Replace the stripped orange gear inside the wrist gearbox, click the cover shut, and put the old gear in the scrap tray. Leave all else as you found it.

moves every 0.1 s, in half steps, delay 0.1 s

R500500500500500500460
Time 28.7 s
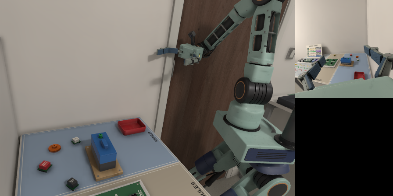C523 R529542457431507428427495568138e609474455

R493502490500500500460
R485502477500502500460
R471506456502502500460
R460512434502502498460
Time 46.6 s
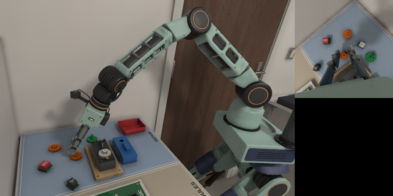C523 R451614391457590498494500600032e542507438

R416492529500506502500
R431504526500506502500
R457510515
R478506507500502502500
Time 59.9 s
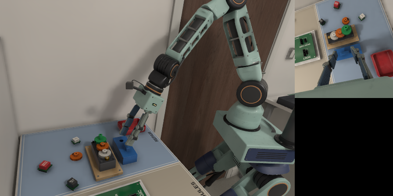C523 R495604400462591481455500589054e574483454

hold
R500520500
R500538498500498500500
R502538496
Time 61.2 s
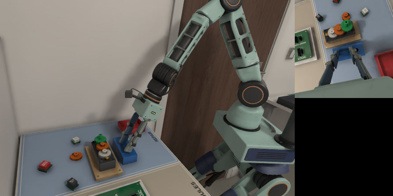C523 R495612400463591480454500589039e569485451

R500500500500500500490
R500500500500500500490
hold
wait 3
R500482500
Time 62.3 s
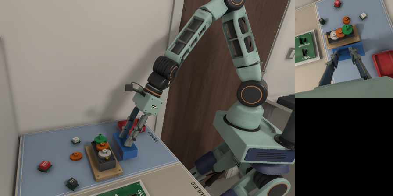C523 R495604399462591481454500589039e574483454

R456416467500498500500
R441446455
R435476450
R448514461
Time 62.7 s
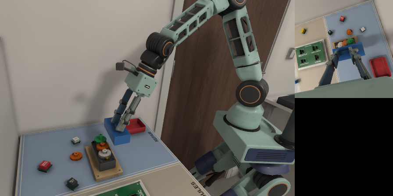C523 R486586392463591481453500588039e573484455

R469538476
R485544489
R496540498
R502524502500498500500
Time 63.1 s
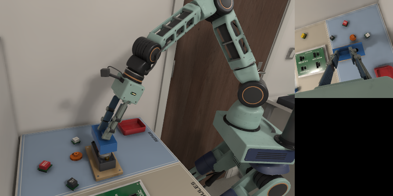C523 R478592386463591480453500588039e563489452

hold
hold
hold
R500502500
R500506498500502500500
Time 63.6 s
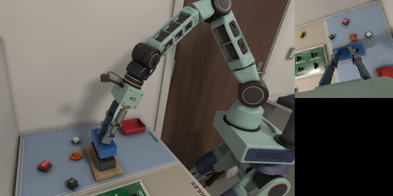C523 R478595386463591480453500588039e562490452

R500510498
R500512500
R500512502
R500510500
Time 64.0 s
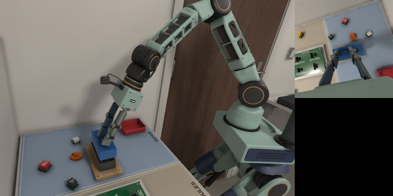C523 R478597386463591480453500588039e561491452

R500510498
R500510500
R500512500
R500514500
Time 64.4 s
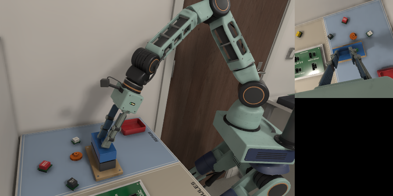C523 R478599386463591480453500588039e560491451

R500512500
R500516500
R500520500
R500526500
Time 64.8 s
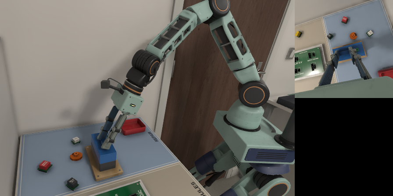C523 R478600386462590480453500588039e559491451

R500530500
R500534500
R500538500
R498504498500500498500
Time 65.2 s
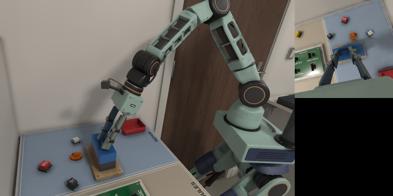C523 R478600386462590480453500588039e559492451

hold
hold
hold
hold
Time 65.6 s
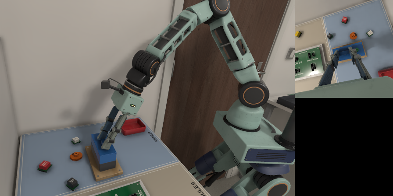C523 R478600386462590480453500588039e560491451

hold
R500500500
R500496500
hold
R500494498
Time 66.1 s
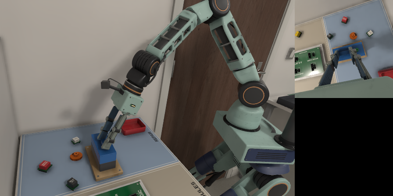C523 R478600386462590480453500588039e560491451

hold
hold
R500498500
R500500500502500498515
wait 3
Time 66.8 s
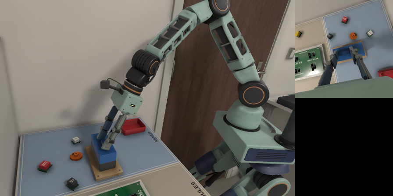C523 R478600386462591480453500588045e560491451

R502500500
R500484500500502500500
R494470502500504500500
R472474506500512500500
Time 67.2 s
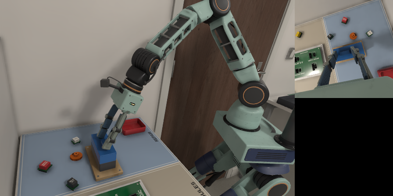C523 R478599386463591481454500589054e560491451

R446492509500520498478
R427518512500528498500
R417538515500532500500
R421554513500534500500
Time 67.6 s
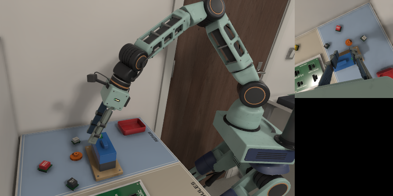C523 R465598388461591487470501595038e555494448

R433562512502534500500
R454556509502526502500
R478540505500516502500
R492520502500508502500
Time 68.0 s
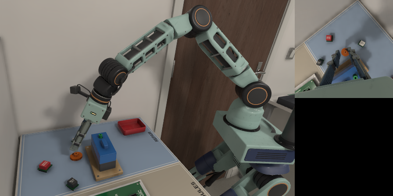C523 R453610390460592496490500600032e544505440

hold
hold
hold
R500518502
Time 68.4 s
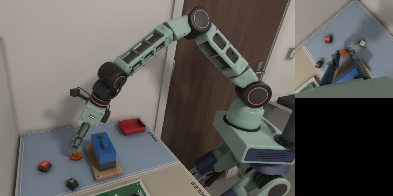C523 R452611390459591497493500600032e543506438

R500536502
R500536500
R500522498
R500510500
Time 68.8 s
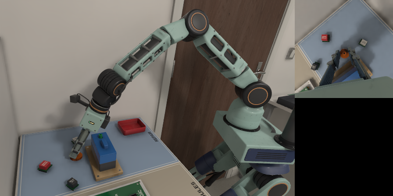C523 R452617390460591497493500600032e541509438

hold
hold
R500500500500500500468
hold
hold
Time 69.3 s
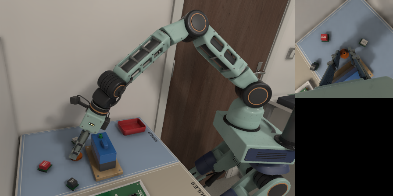C523 R452618390459591497493500600031e541509437

hold
hold
hold
hold
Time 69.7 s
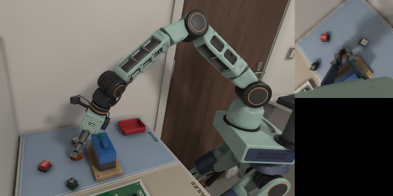C523 R452618390459591497493500600014e541509437

hold
R500482500
R500460500500502500500
R504430506500508500500
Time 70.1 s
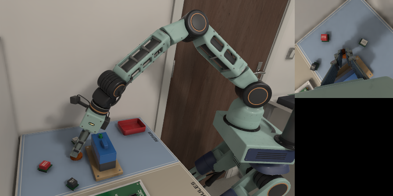C523 R452617390459591497493500600014e541508438

R511410515500514500500
R528408536500520500500
R545424557500522500500
R556448573500522498500
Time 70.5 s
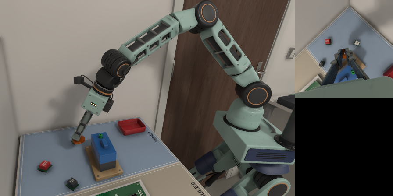C523 R455600394459591501502500600014e549499440

R565470582500522498500
R569490586500524498500
R571502586500524498500
R571514586502524498500
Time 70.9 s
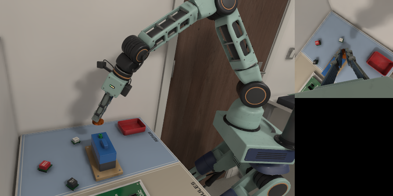C523 R467592409459591506517501599014e565487444

R573524586502524498500
R573532580500522498500
R573540576500522498500
R568548572502522498500
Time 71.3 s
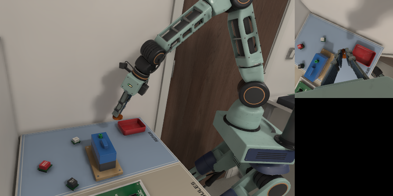C523 R484597430461591514536501593014e577480445

R562552561502522498500
R545546543500516498500
R527534524500510500500
R513520511
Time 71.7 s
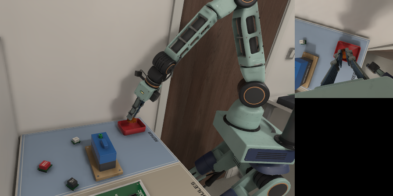C523 R497607444464591520549500587014e580479445

hold
hold
hold
R494510500
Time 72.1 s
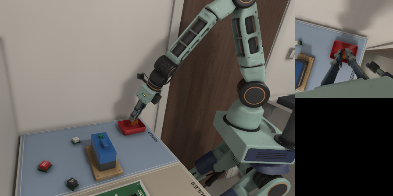C523 R498610445465591521551500586014e579479444

R490522501
R490530501
R494530500
R498524500
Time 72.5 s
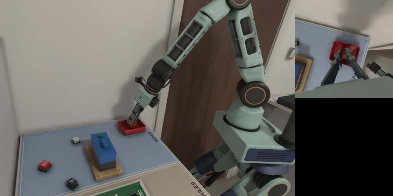C523 R497615445465591521551500586014e574481444

R500514500500502500515
R500506500
R500502500500500500500
hold
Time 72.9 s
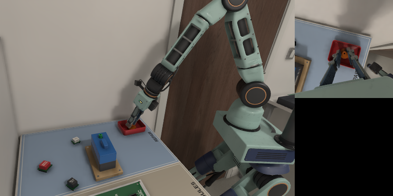C523 R496617445465591521552500586029e571483444

hold
hold
R500480500
R502456498
R508426494
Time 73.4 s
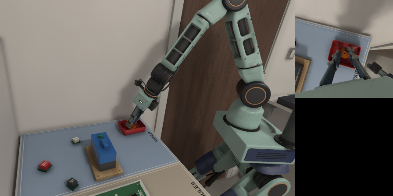C523 R496616445465591521552500586029e573482444

R517406489500500500540
R535404478500500500540
R550412469500500500540
R546436471500500498540
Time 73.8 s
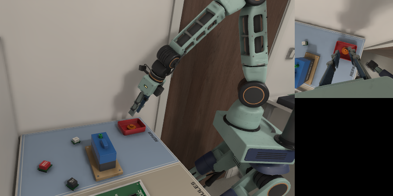C523 R501597443464591521552500586039e590475442

R533458478500500498528
R515482489
hold
R500500500
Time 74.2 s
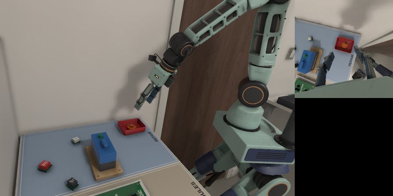C523 R508587438464591521551500586080e603473437

hold
hold
hold
hold
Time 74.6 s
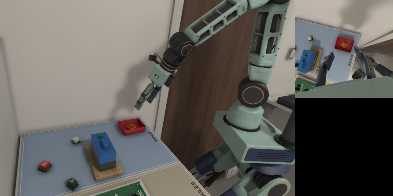C523 R508587438465591521552500586080e603473437

hold
hold
hold
hold
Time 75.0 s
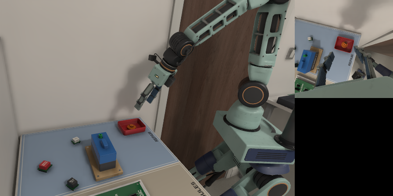C523 R508587438465591521552500586080e603473437

hold
hold
hold
hold
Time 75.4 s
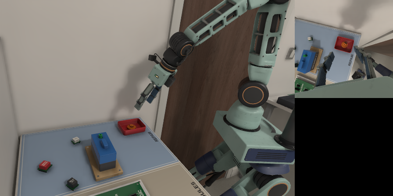C523 R508587438465591521552500586080e603473437

done
